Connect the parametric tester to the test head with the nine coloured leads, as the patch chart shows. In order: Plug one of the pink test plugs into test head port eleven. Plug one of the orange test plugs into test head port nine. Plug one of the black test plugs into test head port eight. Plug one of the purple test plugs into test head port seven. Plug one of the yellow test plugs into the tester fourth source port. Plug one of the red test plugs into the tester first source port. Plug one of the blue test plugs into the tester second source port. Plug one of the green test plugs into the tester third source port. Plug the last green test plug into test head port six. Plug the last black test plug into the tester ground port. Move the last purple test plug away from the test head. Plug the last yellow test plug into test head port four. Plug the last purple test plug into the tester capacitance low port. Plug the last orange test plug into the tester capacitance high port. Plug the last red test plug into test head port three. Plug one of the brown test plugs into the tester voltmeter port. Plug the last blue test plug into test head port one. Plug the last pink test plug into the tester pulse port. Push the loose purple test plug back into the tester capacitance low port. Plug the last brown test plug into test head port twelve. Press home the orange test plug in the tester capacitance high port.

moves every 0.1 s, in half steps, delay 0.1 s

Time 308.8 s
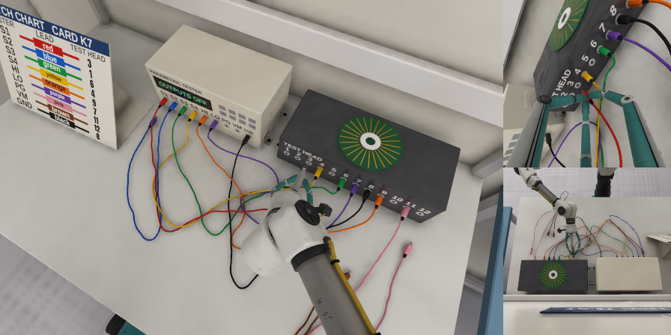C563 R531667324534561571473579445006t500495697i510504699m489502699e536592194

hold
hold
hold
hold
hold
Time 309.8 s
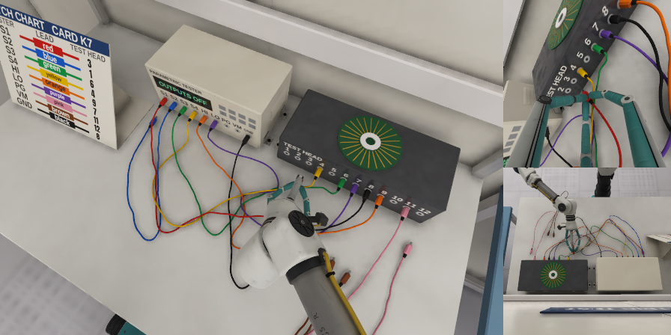C563 R528667318533562571474579444006t500494697i511504699m489502700e536592190

R460528417498496500500
R470544442
R482550469498498500500
R491542486
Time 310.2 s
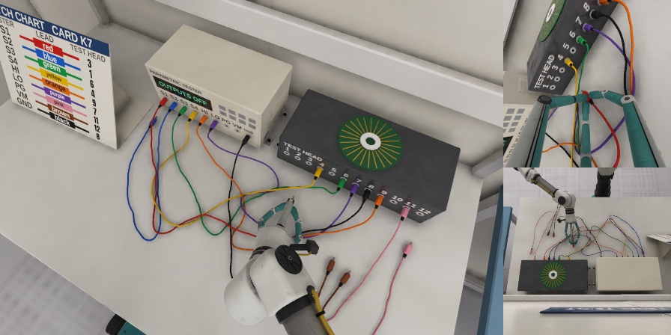C563 R522672306532562571475578443006t500494697i511504699m489502700e537596179

R493526494
hold
hold
hold
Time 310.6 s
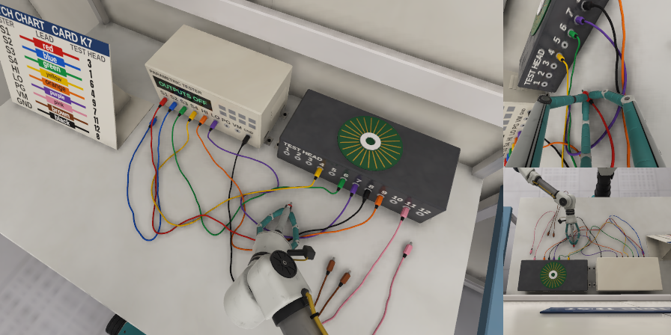C563 R522677305532563571475578443006t500494697i511504699m489502700e537598179

hold
R498496500t500502500i491496497m510497497
R500494500t500501500i497499499m503499499
R500490500t500499500i501500500m499500500
R500482500t500500499i499500500m501500500
